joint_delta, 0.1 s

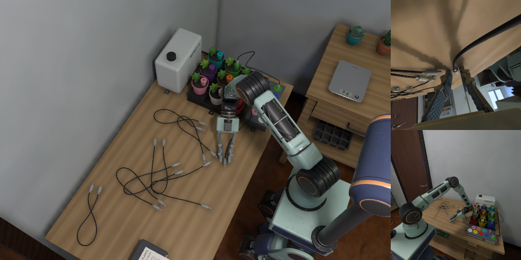R joints 23 65 -14 91 38 77 6, 378 -86 23, -30 71 -64, -92 -39 0, 24. Torso joints 400. Base. Camera 179 608 1511, 22 -44 -87, -89 -46 0

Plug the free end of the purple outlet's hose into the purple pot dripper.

R498503501497498500499476 B500500500
